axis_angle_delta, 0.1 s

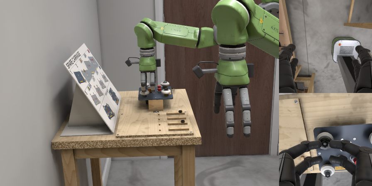R 575 -247 901, 0 0 -100, -7 -100 0, 13, tips 19 -14 130, 18 15 130, -18 15 130, -18 -14 130. L 386 364 1009, 0 0 -100, 0 -100 0, 126, tips 18 74 147, 18 -74 147, -18 -74 147, -18 74 147. Base. Camera 584 1164 1336, 2 -95 -30, -100 -1 -5

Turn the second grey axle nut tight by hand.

right position: 0.0 0.3 0.0; rotation: 0.00 0.01 -1.00 9.5; gripper: 0.0; thumb: 0.0 0.3 0.0; index: 0.0 -0.5 0.0; middle: 0.0 -0.5 0.0; ring: 0.0 0.5 0.0
left position: 0.0 0.0 0.0
base: 0.0 0.0 0.0
